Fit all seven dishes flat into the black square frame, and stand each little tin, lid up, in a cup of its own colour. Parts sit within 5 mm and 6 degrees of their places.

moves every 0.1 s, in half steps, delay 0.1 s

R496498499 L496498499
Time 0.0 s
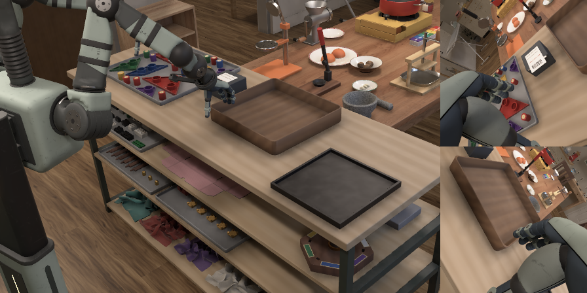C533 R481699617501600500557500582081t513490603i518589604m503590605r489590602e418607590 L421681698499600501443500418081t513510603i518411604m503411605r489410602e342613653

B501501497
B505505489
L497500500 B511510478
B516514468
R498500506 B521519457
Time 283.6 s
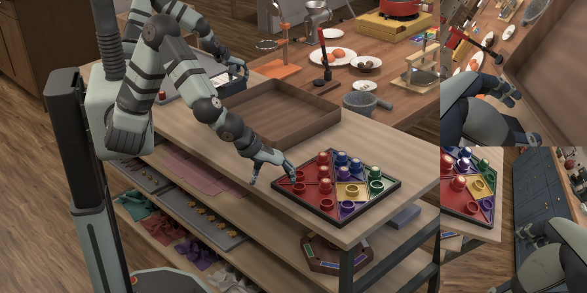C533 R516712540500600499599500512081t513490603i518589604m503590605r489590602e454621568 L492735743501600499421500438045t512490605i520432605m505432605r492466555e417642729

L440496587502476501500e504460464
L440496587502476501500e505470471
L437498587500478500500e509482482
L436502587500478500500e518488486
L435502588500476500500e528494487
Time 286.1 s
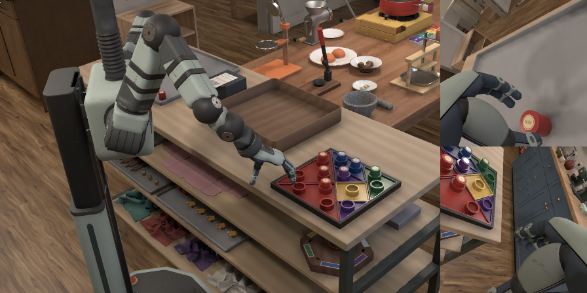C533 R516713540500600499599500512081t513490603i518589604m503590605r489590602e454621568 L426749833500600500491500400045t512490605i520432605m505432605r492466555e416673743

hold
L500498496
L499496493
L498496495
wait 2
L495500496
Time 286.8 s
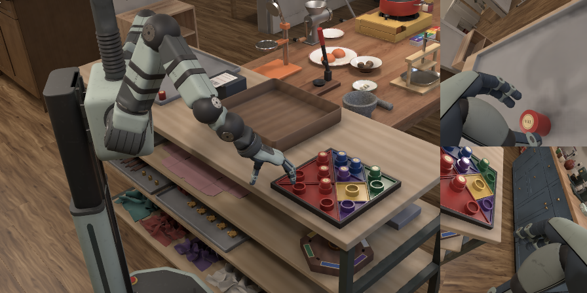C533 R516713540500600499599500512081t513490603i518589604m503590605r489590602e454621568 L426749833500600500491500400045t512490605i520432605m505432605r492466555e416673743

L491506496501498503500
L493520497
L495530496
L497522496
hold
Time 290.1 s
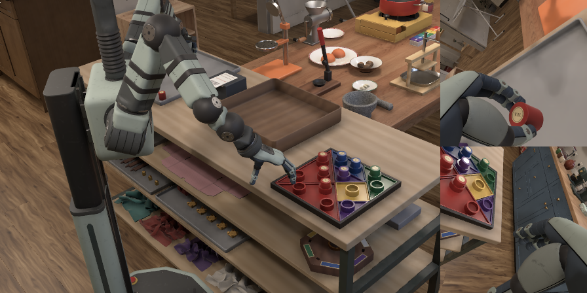C533 R516713540500600499599500512081t513490603i518589604m503590605r489590602e454621568 L451736804499600501458500409023t512480605i520444606m506444605r492465548e429644728

L566482414500528500500
L567482412498528499500t502485496r499499499
L563484413498528499500
L561484412500528500500
L561488412500528500500e514474462
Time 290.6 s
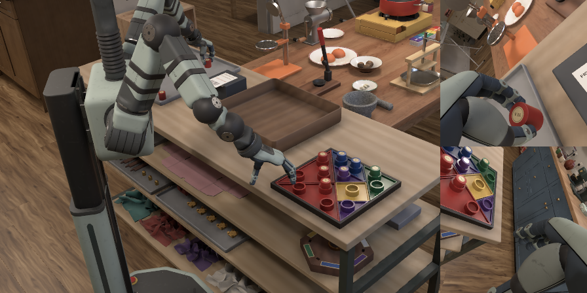C533 R516713540500600499599500512081t513490603i518589604m503590605r489590602e454621568 L471732778499600501434500425023t512480605i520444606m506444605r491464547e435635716

L559492411498528499500e514480467
L557496410498528499500
L556498407500528500500
L556498407500528500500
L555496405500530500500
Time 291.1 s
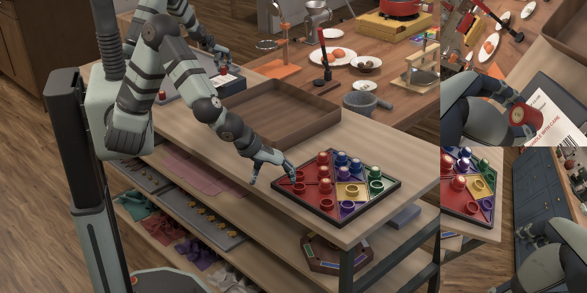C533 R516713540500600499599500512081t513490603i518589604m503590605r489590602e454621568 L486732755499600501418500443023t512480605i520444606m506444605r491464547e440630705

L553498405499530497500
L548500406498528499500
L549500404500528500500
L549500404500530500500
L547502403498528499500
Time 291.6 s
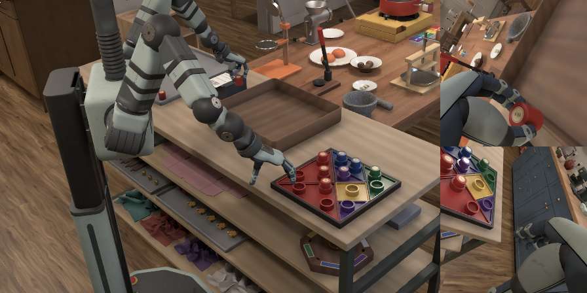C533 R516713540500600499599500512081t513490603i518589604m503590605r489590602e454621568 L501732727500600501405500470023t512480605i520444606m506444605r491464547e446628695

L546502400498528499500
L544502401500530500500
L541502402501530498500
L539502401501528498500
L538502398500528500500
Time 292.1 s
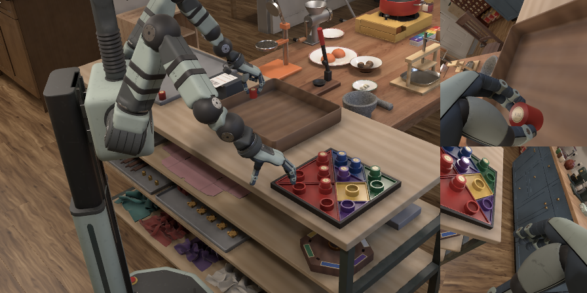C533 R516713540500600499599500512081t513490603i518589604m503590605r489590602e454621568 L513733699500600501400500497023t512480605i520444606m506444605r491464547e452628683

L537502400498528499500
L537500400498528499500
L535502401500528500500
L532502398500528500500
L530502397498528499500
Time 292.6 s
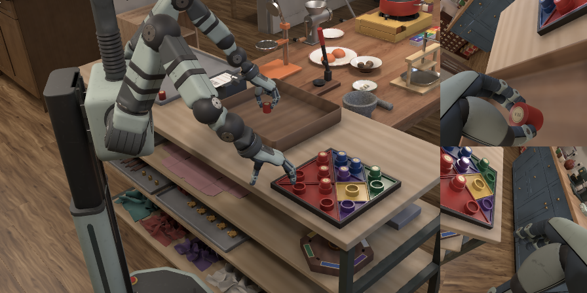C533 R516713540500600499599500512081t513490603i518589604m503590605r489590602e454621568 L523735671500600501403500524023t512480605i520444606m506444605r491464547e457631671

L529502399498528499500
L527502398500528500500
L527502398501528498500e519520476
L527502395498530499500e521522494
L524500396498528499500e522524495
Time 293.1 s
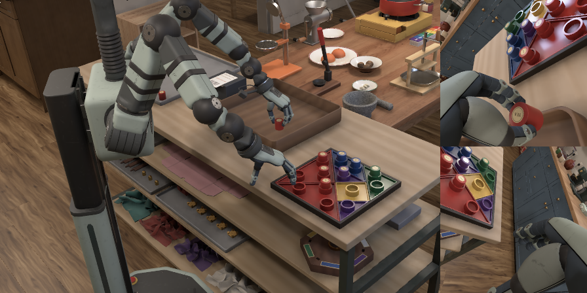C533 R516713539500600499599500512081t513490603i518589604m503590605r489590602e454621568 L531736642500600500413500549023t512480605i520444606m506444605r491464547e462636663

L522504400500526500500e527530491
L521508397501528498500e530538488
L519512396499528497500e535546488
L518516400498526499500e536552486
L516518408498524499500e533556483
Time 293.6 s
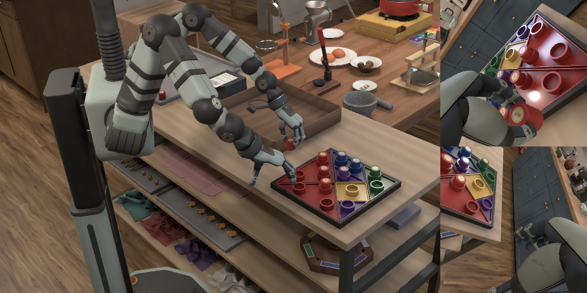C533 R516713539500600499599500512081t513490603i518589604m503590605r489590602e454621568 L537740614500600500428500570023t512480605i520444606m506444605r491464547e470646659

L512522421500520500500e530558484
L507528445500514500500t503485496i499509498m499507498r500499500e524552487
L502532472498508499500e518540491
L498526490e512528495
L498512499
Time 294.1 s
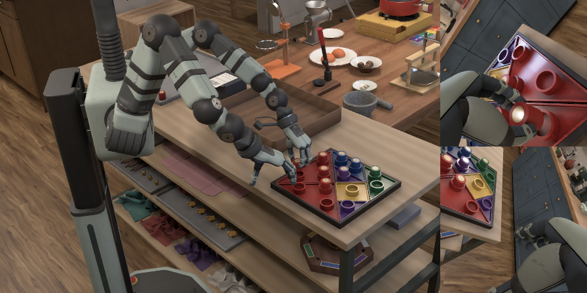C533 R516713539500600499599500512081t513490603i518589604m503590605r489590602e454621568 L539747603500600500435500576023t513480605i521444606m505444605r491463547e475658656

hold
hold
L496498503
L498500504
L499504506497500501500
L498508508496500503500
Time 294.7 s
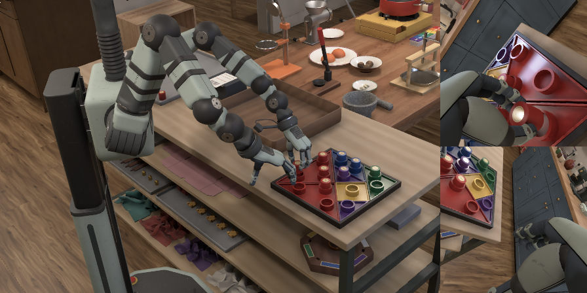C533 R516713539500600499599500512081t513490603i518589604m503590605r489590602e454621568 L539748603499600499435500576023t513480605i521444606m505444605r491463547e476658656

L500510509496500503500
L499510506t501485496m500506498
L499508502
L497508501
L497510501
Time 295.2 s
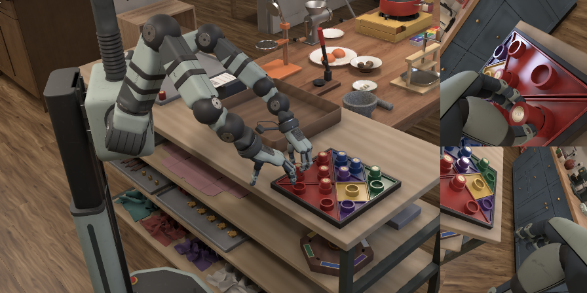C533 R516713539500600499599500512081t513490603i518589604m503590605r489590602e454621568 L539751604498600498435501576023t513480605i521444606m505444605r491463547e477661657

L497510501
L496510503
L496508503
hold
hold
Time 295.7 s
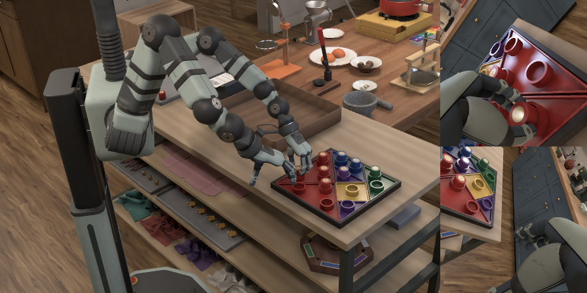C533 R516713539500600499599500512081t513490603i518589604m503590605r489590602e454621568 L539753604498600498435501576023t513480605i521444606m505444605r491463547e477663657

Lt500491498i499506499m500503499
L499498502t500498500i500501500m500501500
Lt500501500i500499500m500499500
L497496501
L496496503t500501500i500499500m500499500
L496492503i500499500m500499500
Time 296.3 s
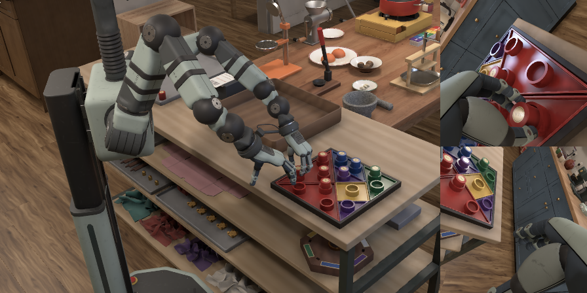C533 R516713539500600499599500512081t513490603i518589604m503590605r489590602e454621568 L539753604498600498435501576027t512482605i521442606m505443605r491463547e477662657

L497480501t500504500i500496500m500495500
L497468505t500506500i499492500m500492500r500502503
L493464528500494500500t500509500i499490499m500490500r501503505
L489466555500486500500t500508500i499491499m501491500r501502506
L485470582500480500500t500504500r500501505
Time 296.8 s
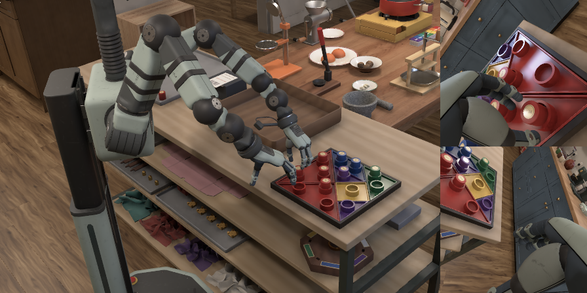C533 R516713539500600499599500512081t513490603i518589604m503590605r489590602e454621568 L538746610498600498432500573045t512490605i520432605m505433605r492466551e475655661

L481476598500476500500r500500504
L478478605500474500500m500499500
L476478604500474500500
L476482604500474500500r500500501
L473486605500474500500
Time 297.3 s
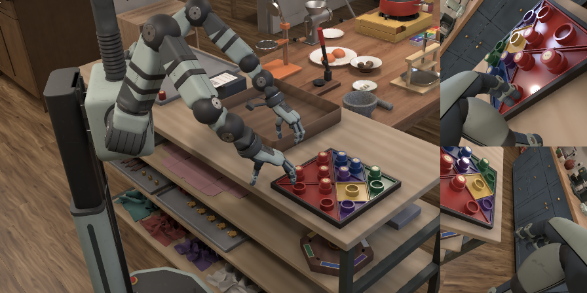C533 R516713539500600499599500512081t513490603i518589604m503590605r489590602e454621568 L533739640500600497415501552049t512491605i520429605m505430605r492466555e467642676

L472490604500474500500
L472494604502474501500
L470496603502474501500
L468496602500472500500
L467494604500472500500e466488557
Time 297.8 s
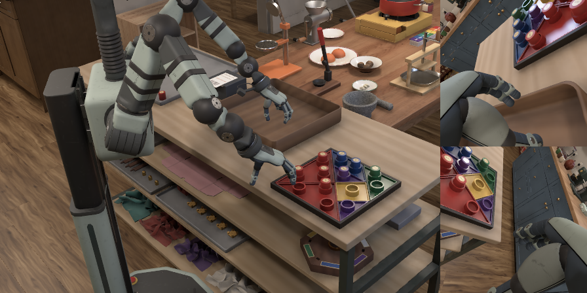C533 R516713539500600499599500512081t513490603i518589604m503590605r489590602e454621568 L526738666500600497405501531049t512491605i520429605m505430605r492466556e459636690

L465494603502474501500
L464496602502474501500
L462496602500472500500
L461496599500472500500
L458494600502472501500
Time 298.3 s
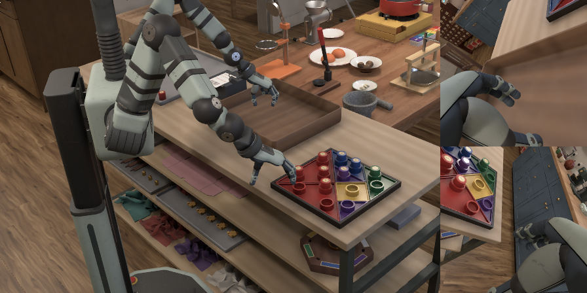C533 R516713540500600499599500512081t513490603i518589604m503590605r489590602e454621568 L515737697501600498400501503049t512491605i520429605m505430605r492466556e447633704

L457494597502472501500
L455496598500472500500
L453496597500474500500
L453494597502474501500
L452494594502472501500
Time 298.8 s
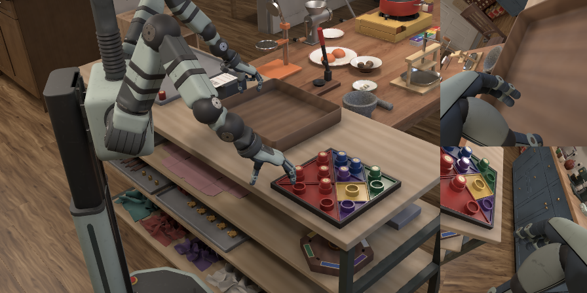C533 R516713540500600499599500512081t513490603i518589604m503590605r489590602e454621568 L504736721501600498402501480049t512491605i520429605m505430605r492466556e435633713

L450496594500472500500
L448496593500472500500e471502515
L446496594502472501500e494494495
L445496591502472501500e517492484
L443498590502472501500e528496484
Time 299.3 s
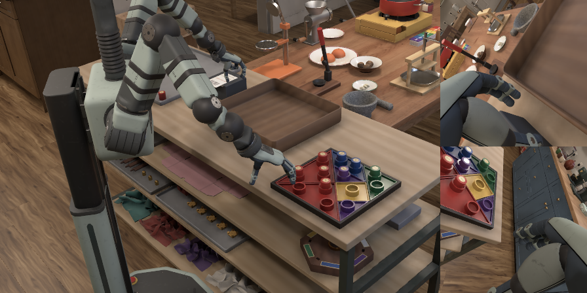C533 R516712540500600499599500512081t513490603i518589604m503590605r489590602e454621568 L489735750501600499412501452049t512491605i520429605m505430605r492466556e430632715

L444500588500472500500e532506489
L440500591500472500500e521512502
L439498588500474500500e504514515
L435500588500472500500e504518520
L434504586502472501500e501522525
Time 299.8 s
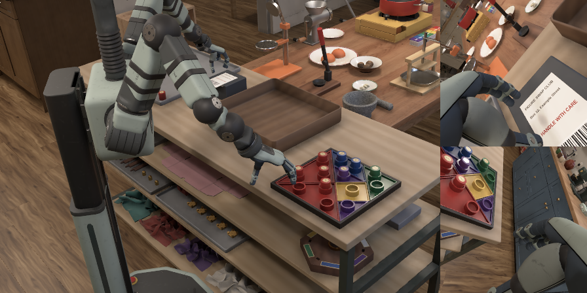C533 R516712540500600499599500512081t513490603i518589604m503590605r489590602e454621568 L474735772501600499426500433049t512491605i520429605m505430605r492466556e434635717

L437506585502472501500
L436512582500472500500
L434516581500474500500
L430516580501474503500
L430516580502472501500
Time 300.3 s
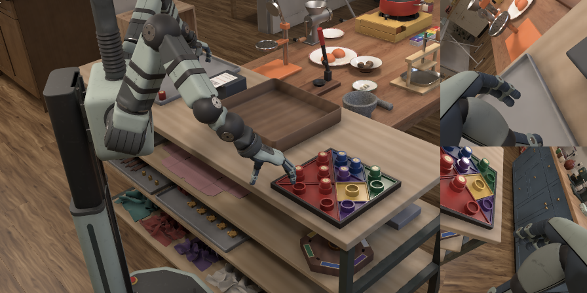C533 R516712540500600499599500512081t513490603i518589604m503590605r489590602e454621568 L457738796501600499445500416049t512491605i520429605m505430605r492466556e429643727

L428516579502472501500
L428518576502474501500
L428518576500474500500
L426516575500474500500
L433514565502476501500
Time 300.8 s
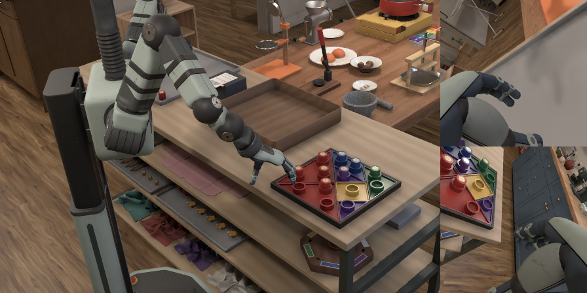C533 R516712540500600499599500512081t513490603i518589604m503590605r489590602e455621568 L436744820500600499470500405049t512491605i520429605m505430605r492466556e421656737

L444514551502480501500
L461518534502486501500
L477520520503492499500
L489512508
L496502500500500500500
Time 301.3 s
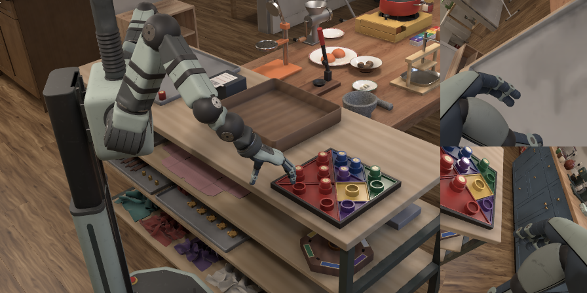C533 R516713540500600499599500512081t513490603i518589604m503590605r489590602e455621568 L429748827500600500479500402049t512491605i520429605m505430605r492466556e417666741

hold
L499498497
hold
B500501500
B496507500
B489517500
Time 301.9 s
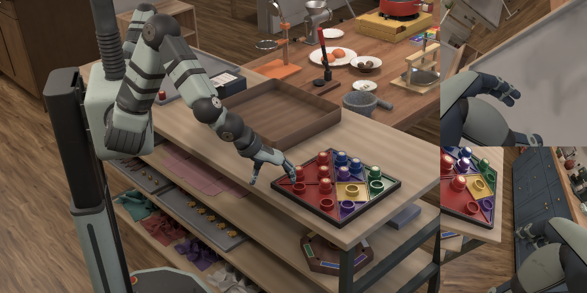C533 R515713541500600500599500512081t513490603i518589604m503590605r489590602e454621569 L428748828500600500478500402049t512491605i520429605m505430605r492466556e416666742

B481529500
B475539500
L490506506 B471547501
B469550501
B469550500
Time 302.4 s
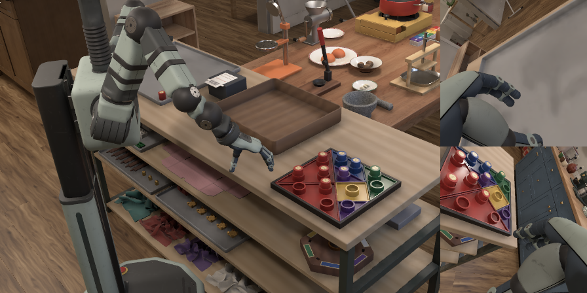C533 R499712561500600499599500512081t513490603i518589604m503590605r489590602e438621589 L411749848500600500479500402049t512491605i520429605m505430605r492466556e399666762

B472545500
B476538500
B482529500
B489518500
hold
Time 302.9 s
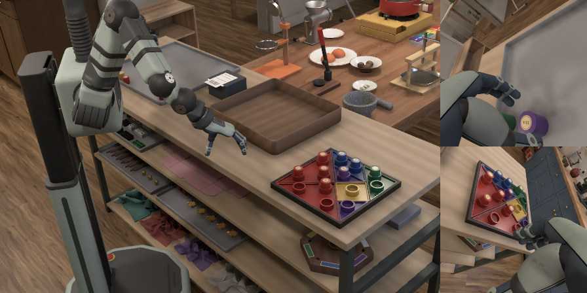C533 R485712579500600499599500512081t513490603i518589604m503590605r489590602e425621605 L397749866500600500479500402049t512491605i520429605m505430605r492466556e386665779

hold
hold
hold
hold
hold
